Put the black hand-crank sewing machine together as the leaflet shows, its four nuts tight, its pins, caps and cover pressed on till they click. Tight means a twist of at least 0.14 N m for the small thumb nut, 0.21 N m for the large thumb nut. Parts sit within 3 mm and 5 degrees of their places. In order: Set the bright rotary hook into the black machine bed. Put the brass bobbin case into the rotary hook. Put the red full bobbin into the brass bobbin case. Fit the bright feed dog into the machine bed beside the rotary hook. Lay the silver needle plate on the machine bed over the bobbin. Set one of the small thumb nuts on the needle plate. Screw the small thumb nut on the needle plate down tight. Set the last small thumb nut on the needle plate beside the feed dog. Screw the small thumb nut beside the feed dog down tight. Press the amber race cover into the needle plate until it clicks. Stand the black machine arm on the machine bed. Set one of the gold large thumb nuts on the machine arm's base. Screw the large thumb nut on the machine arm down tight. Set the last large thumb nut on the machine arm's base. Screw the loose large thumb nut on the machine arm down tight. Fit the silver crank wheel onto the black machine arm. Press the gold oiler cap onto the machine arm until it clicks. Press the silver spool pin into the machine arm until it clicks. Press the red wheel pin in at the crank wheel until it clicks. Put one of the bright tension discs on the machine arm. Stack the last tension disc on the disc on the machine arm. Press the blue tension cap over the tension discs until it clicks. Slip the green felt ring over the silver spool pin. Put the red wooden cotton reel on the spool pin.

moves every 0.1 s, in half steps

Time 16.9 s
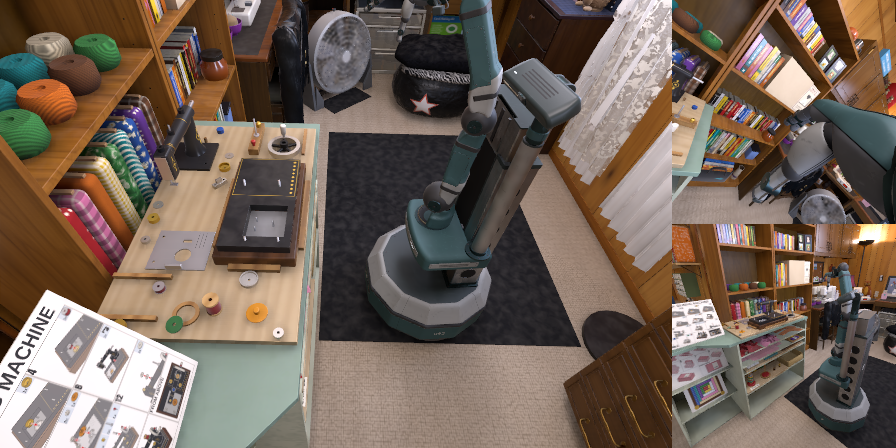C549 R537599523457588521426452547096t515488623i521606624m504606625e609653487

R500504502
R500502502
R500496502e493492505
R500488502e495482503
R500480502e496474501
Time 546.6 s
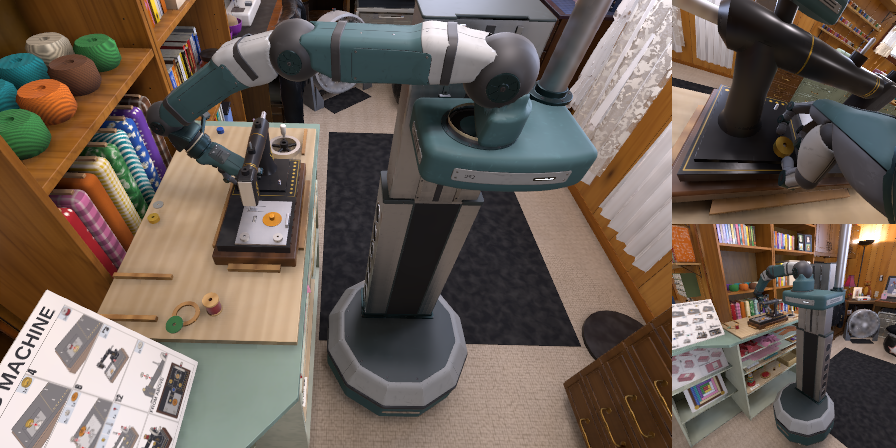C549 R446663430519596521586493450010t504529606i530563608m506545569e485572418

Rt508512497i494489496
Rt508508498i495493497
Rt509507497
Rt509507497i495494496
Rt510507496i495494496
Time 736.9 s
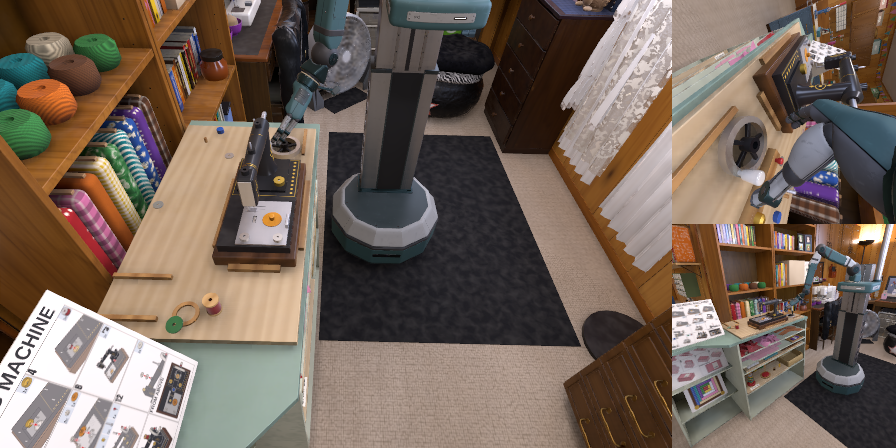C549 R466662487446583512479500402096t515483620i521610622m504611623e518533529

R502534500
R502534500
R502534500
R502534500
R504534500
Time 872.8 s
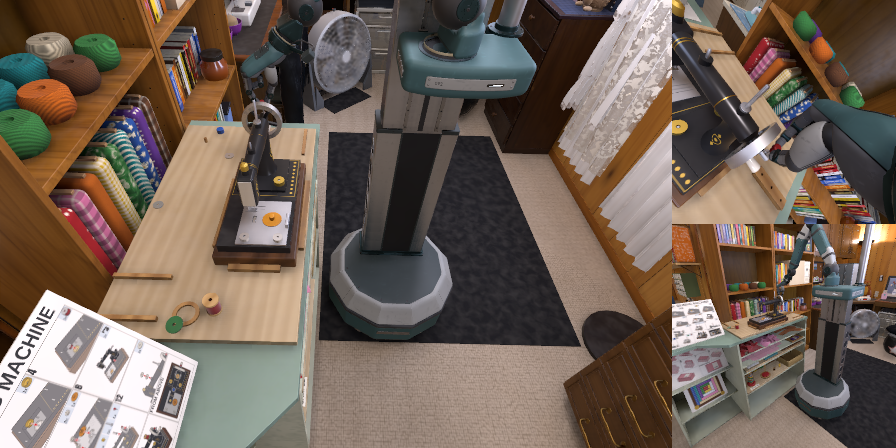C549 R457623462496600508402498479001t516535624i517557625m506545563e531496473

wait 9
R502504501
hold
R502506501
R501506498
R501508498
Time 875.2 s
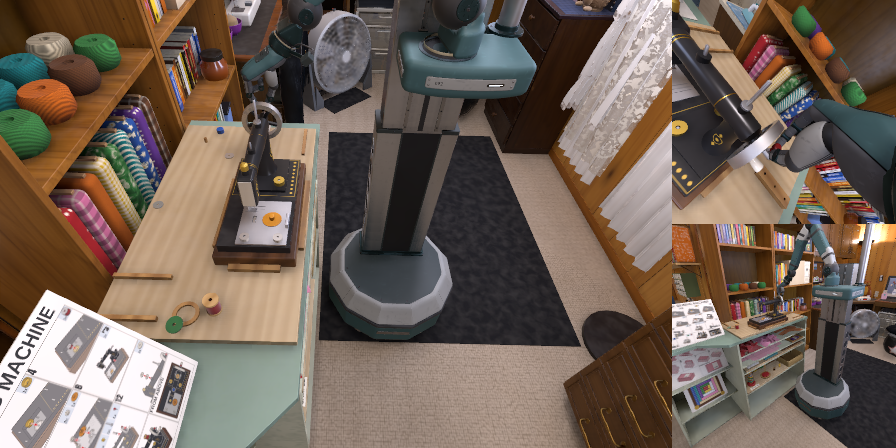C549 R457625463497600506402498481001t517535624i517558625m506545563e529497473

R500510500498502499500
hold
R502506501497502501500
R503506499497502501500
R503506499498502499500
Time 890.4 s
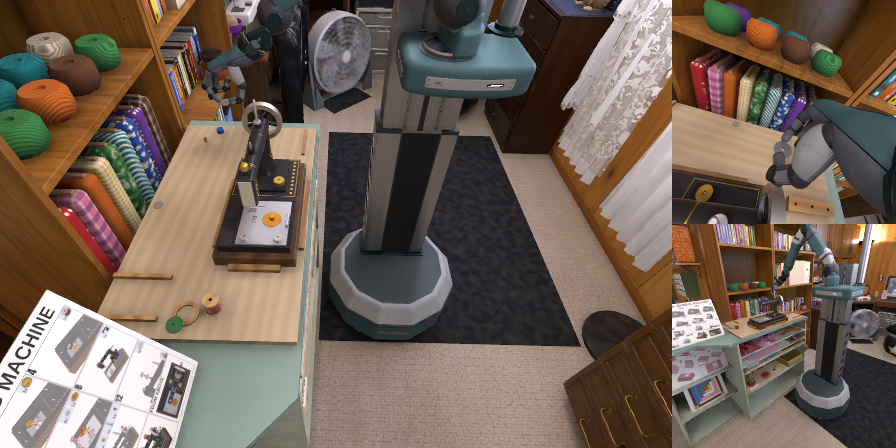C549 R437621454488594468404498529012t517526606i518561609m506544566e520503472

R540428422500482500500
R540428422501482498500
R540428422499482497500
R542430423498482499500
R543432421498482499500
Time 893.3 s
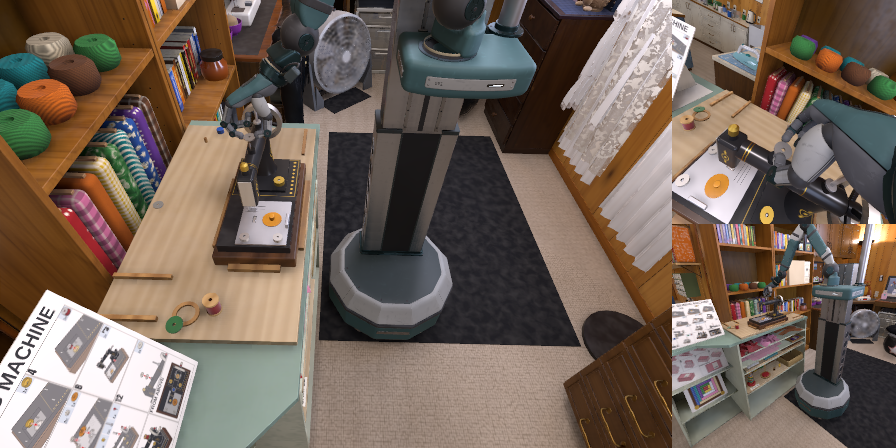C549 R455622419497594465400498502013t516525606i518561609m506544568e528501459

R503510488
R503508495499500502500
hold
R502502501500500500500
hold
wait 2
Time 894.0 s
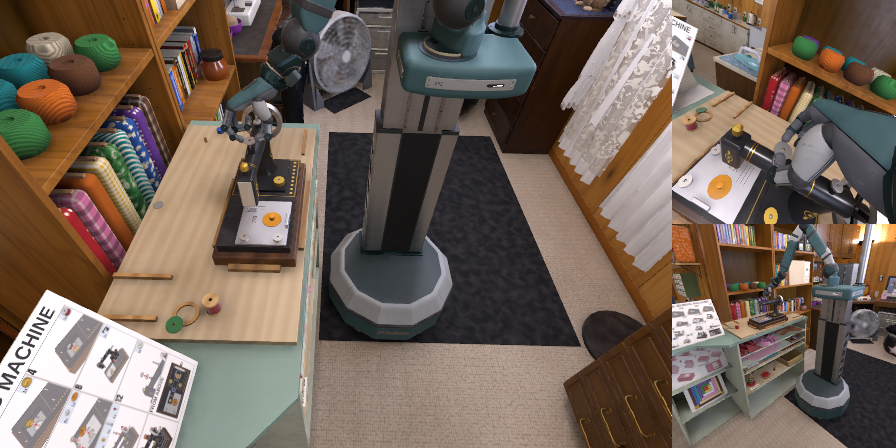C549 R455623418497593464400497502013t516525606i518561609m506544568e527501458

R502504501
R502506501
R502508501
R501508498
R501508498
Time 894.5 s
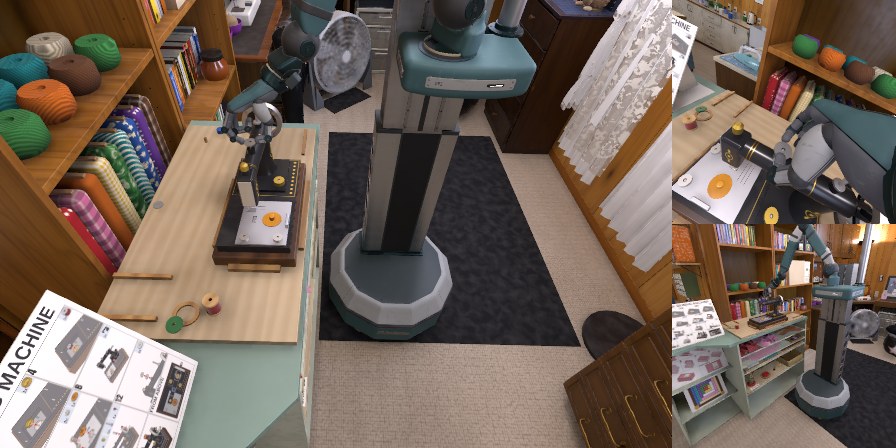C549 R455625418497593464400497502013t516525606i518561609m506544568e526502457

R502508501
R502508501
R502510501
R502512501
R502512501
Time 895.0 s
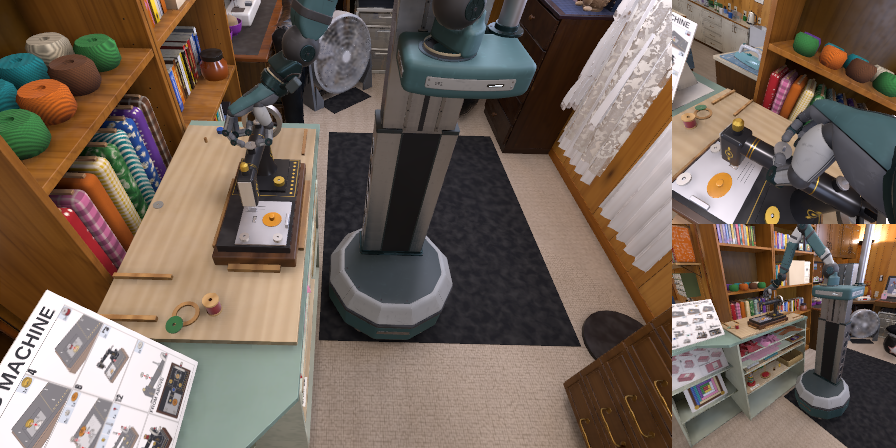C549 R455627418497593464400497502013t516525606i518561609m506544568e524503457

R502510501
R502508501
hold
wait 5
R504500500
hold
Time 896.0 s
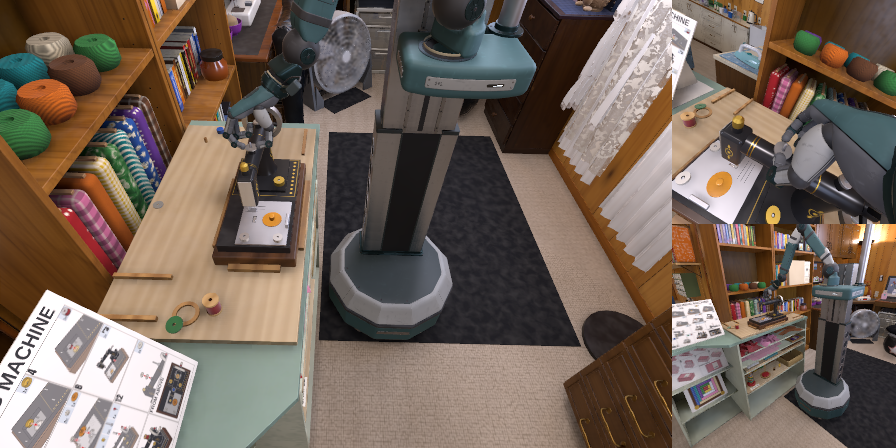C549 R455628418497593464400497502013t516525606i518561609m506544568e524504456

hold
Ri501496498
hold
hold
hold
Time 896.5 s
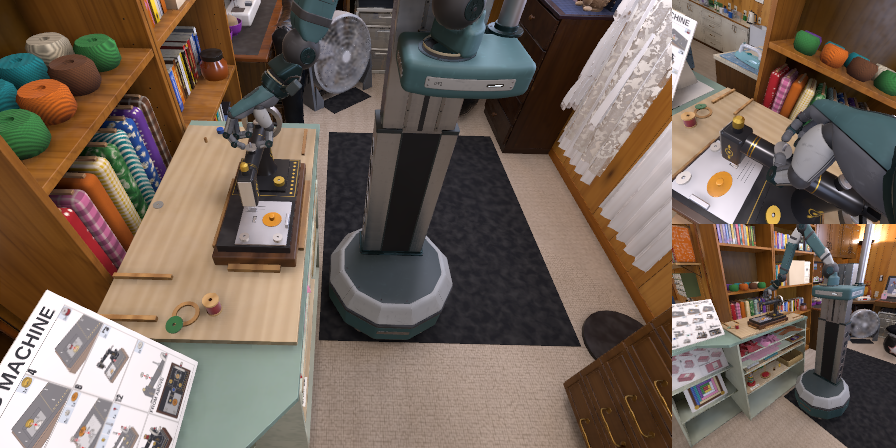C549 R455628418497593464400498502013t516525606i518561609m506544568e524504456

Ri501495497
Ri500496498m500500499
Ri500498499m500500499
Rt500499500i500501500m500500501
Rt500497500i500503500m500500501
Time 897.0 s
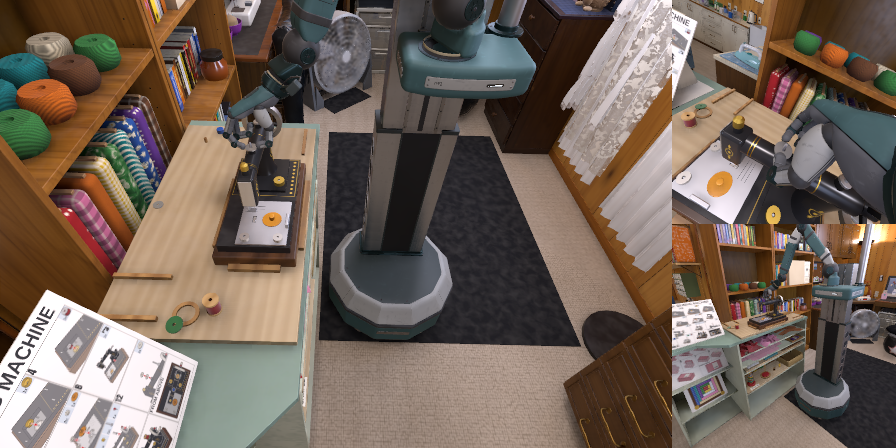C549 R455628418497593464400498502013t516525606i518561609m506544567e524504456

R502502501t499494500i500505500
Rt500496500i499511499m500500503
Rt501500500i499508499m500500504
Rt501502501m500500505
hold
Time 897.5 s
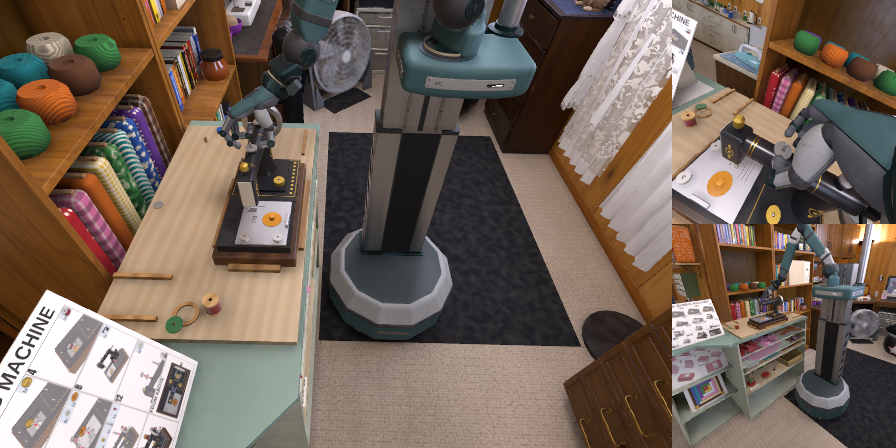C549 R455628418497593464400497502021t517522606i517572608m506544572e523504456

Rm500500502
R502500501
R502492501m500500501
R502482501
R502468501
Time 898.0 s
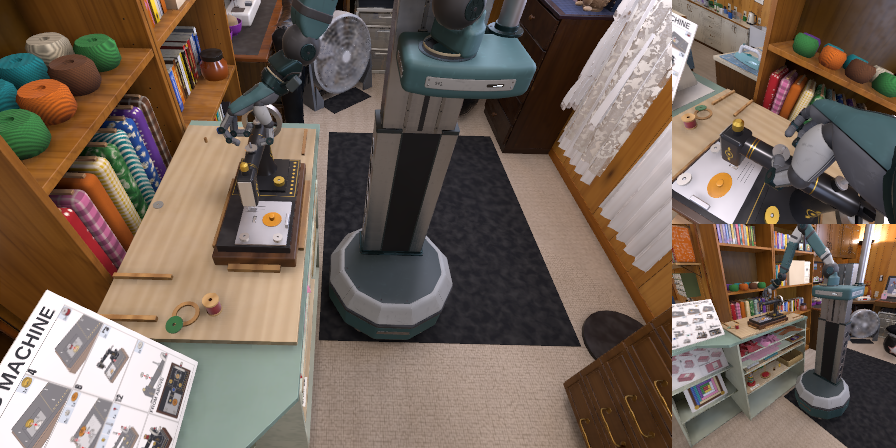C549 R455625418497593464400497502021t517522607i517572608m506544574e525503457

R502460501
R503458499
R503464499
R503480499
R500494500
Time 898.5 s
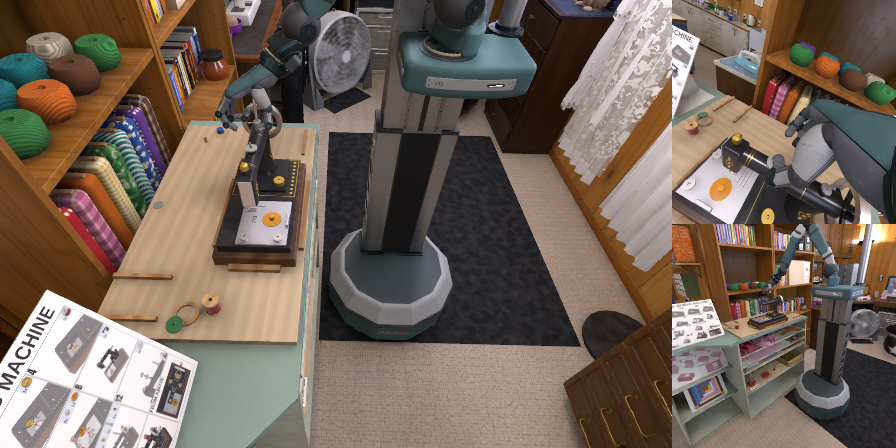C549 R456616418497593464400497502021t517522607i517572608m506544574e532498460

hold
hold
hold
B507500500
B521500500
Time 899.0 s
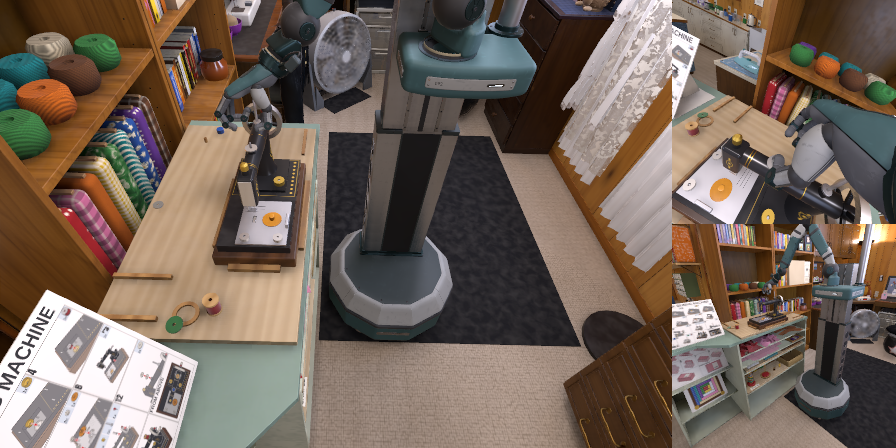C549 R455616418497593464400497502021t517522607i517572608m506544574e532498459

B537500499
B549500499
B557500499
B559500499
B557500498
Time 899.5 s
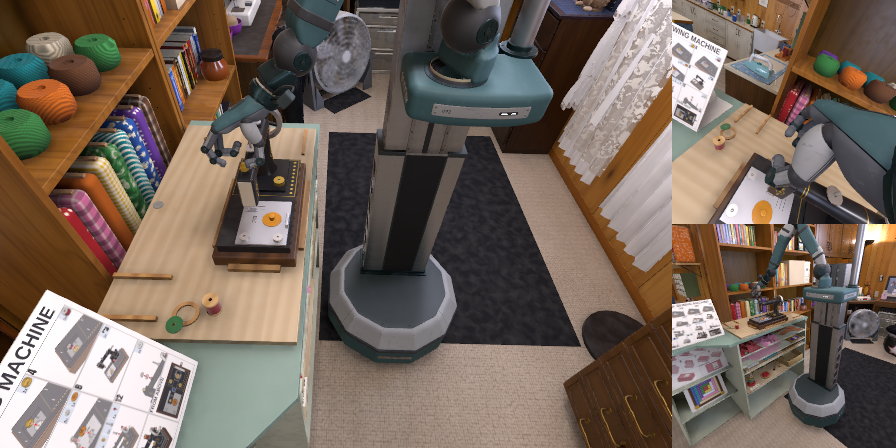C549 R454618386497594465400497502021t517522607i517572608m506544574e531498435

B549500498
B537500499
B521500500
hold
hold
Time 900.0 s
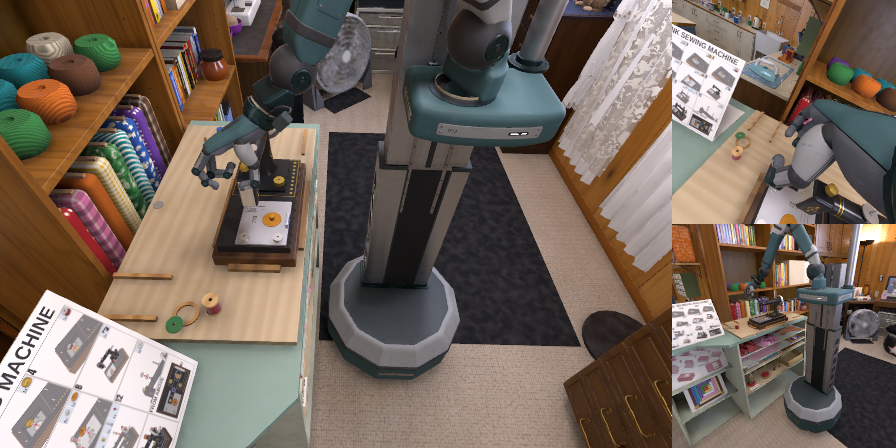C549 R454617374496594465400497503021t517522607i517572608m506544574e531497419

hold
hold
hold
hold
hold
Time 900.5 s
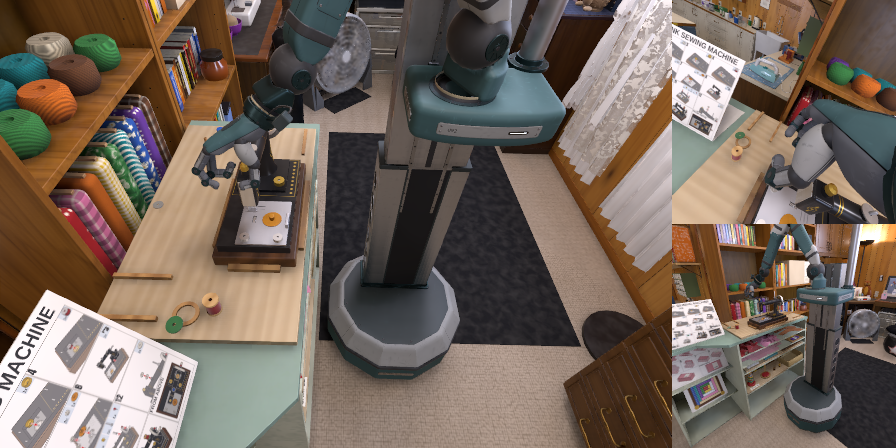C549 R454617374496594465400497503021t517522607i517572608m506544574e531497419

hold
hold
hold
R480510530502498501500t500499500
R463520543505496502500
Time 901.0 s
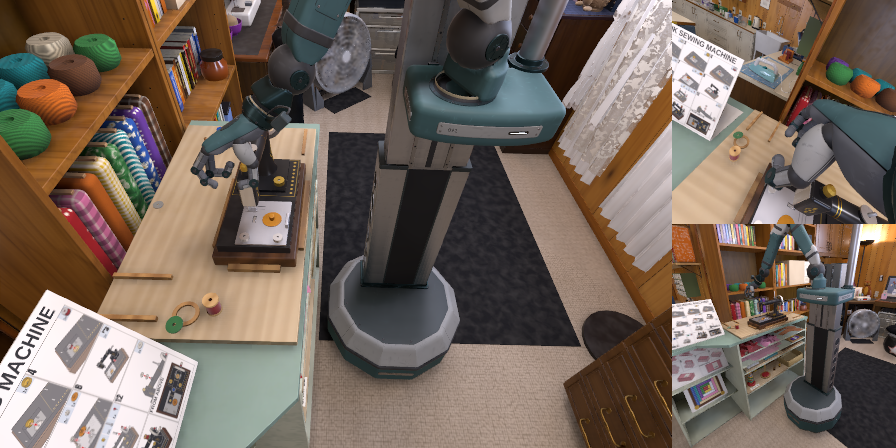C549 R453618376496594466400496502021t517522607i517572608m506544574e530497419

R449530554511494505500
R440538561513492506500
R429544569517492506500
R422548575519490506500
R418550579521488507500
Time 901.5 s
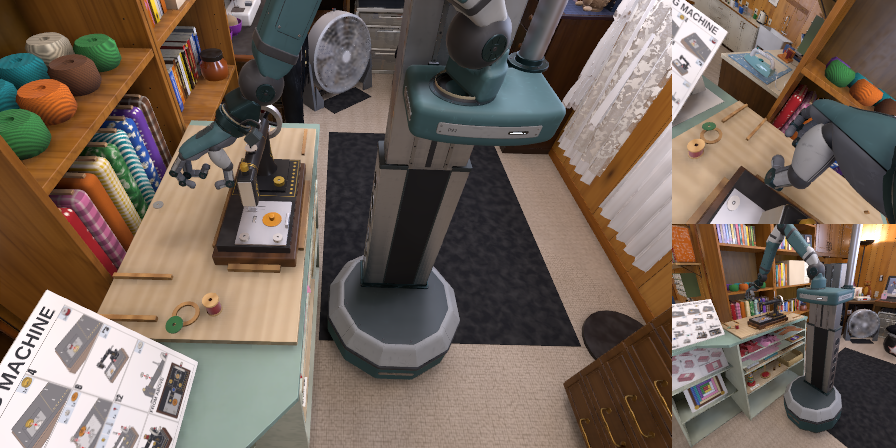C549 R438627386493598479400492496021t517522607i517572608m506544574e517506420

R417550581522488505500
R420550580522488505500
R420550580520488505500
R420550580520486505500
R420550580522486505500
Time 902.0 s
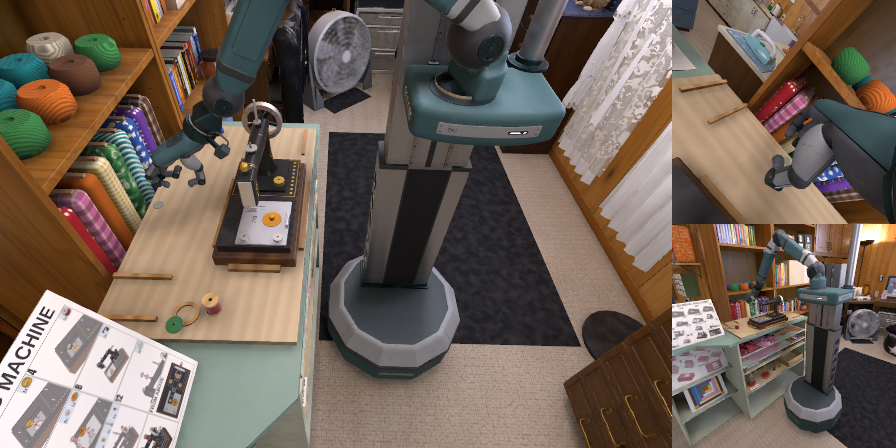C549 R418640401491600498402491483021t517522607i517572608m506544574e502520423

R423550579522484505500
R423552579521484503500
R423552579521484503500
R423552579521484503500
R424552575521482503500
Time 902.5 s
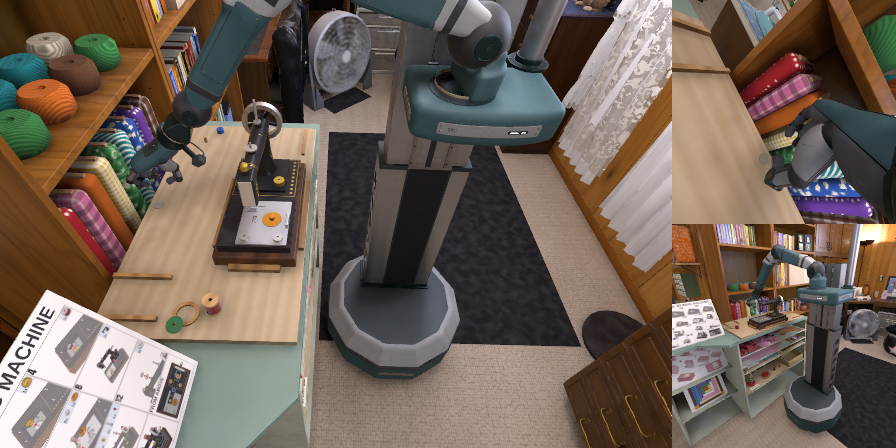C549 R398653417488598517405494469021t517522607i517572608m506544574e491539429

R428556573521482503500
R438564564517484501500
R451572555513488501500
R472570538
R491564525501496503500
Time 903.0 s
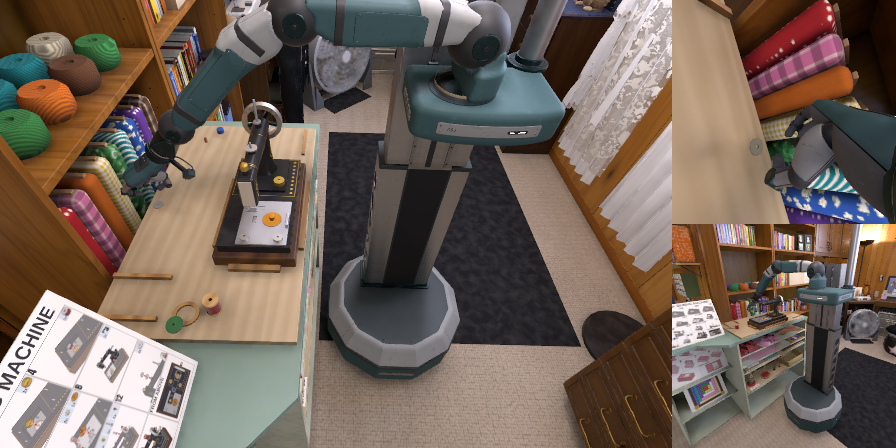C549 R384670428486594530409499458021t517522607i517572608m506544574e484563433

R499548517
R502536516
hold
R502508516
hold
hold
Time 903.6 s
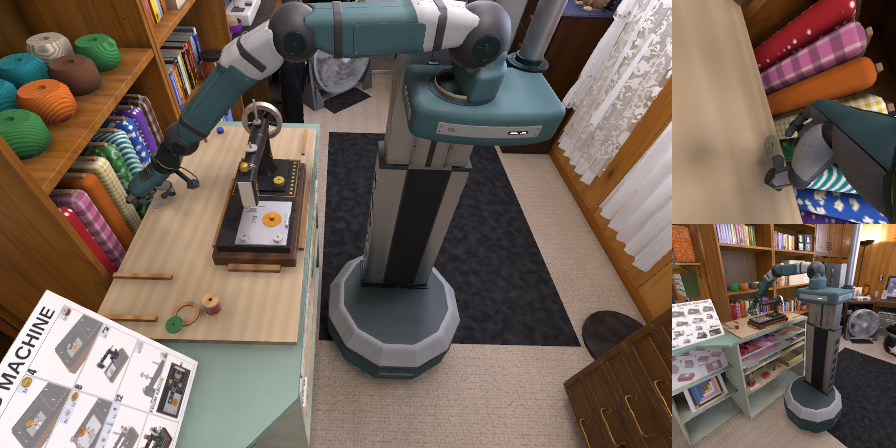C549 R383678429484594530409498458021t517522607i517572608m506544574e484570433

hold
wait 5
R505506513
R511510509498498499500
R511512509
R506512511
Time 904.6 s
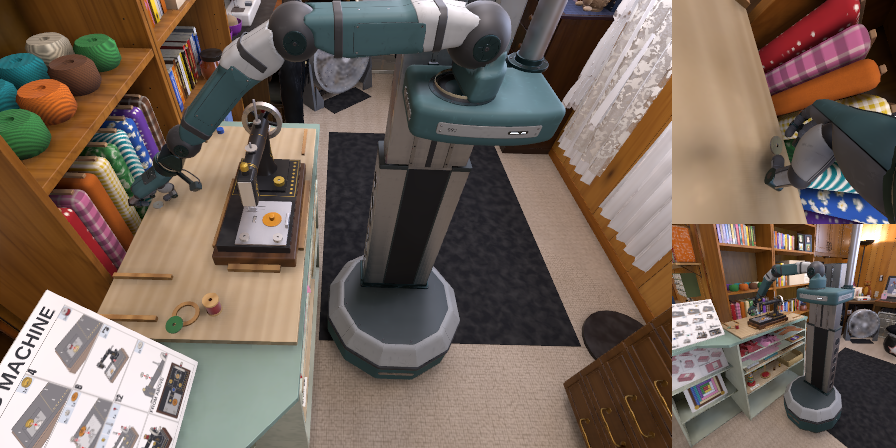C549 R385679428485594530409499458021t517522607i517572608m506544574e484570432

R502510514
hold
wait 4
R501504518
R500506520
R500506520
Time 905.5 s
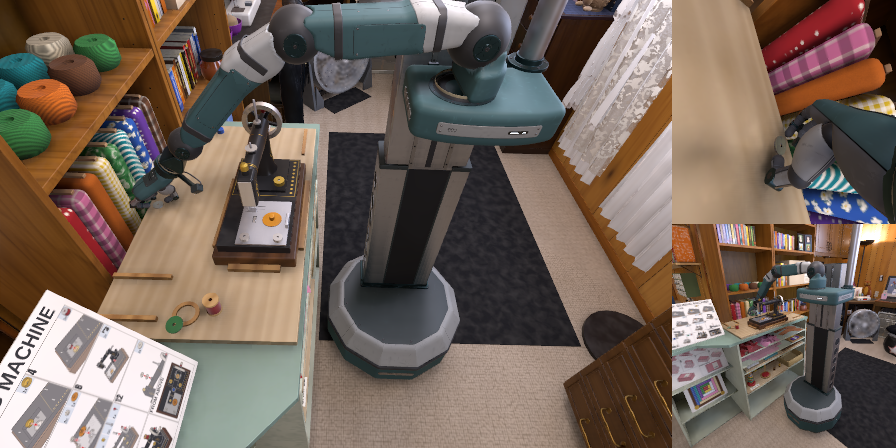C549 R385680427484594530409498458021t517522607i517572608m506544574e484571432

R500508520
hold
R501508518
hold
Rt500501500i499501500
hold
Ri499501501
Rt500505500i500496501
hold
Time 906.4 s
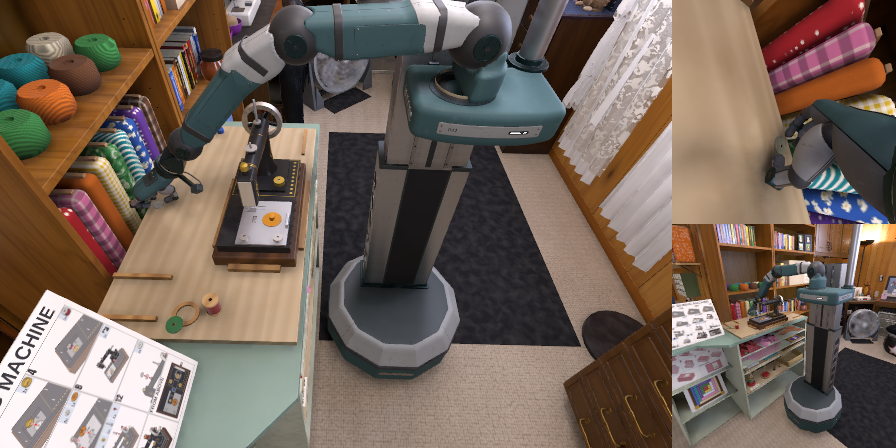C549 R385680427484594530409498458019t517524606i517571607m506544574e484572432

Ri501495500
Rt501502500i501495500
hold
Rt501501500i501495500
Rt500497500i500495500
hold
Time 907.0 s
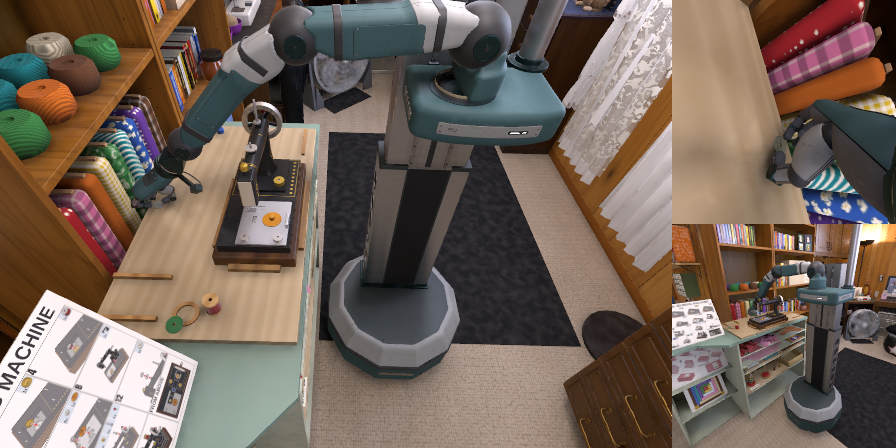C549 R385680427484594530409498458013t517526606i518565607m506544574e484572432

Ri500496500
Ri501496500
Ri501496500
Ri501496500
Ri500496500
R503510519i500496500
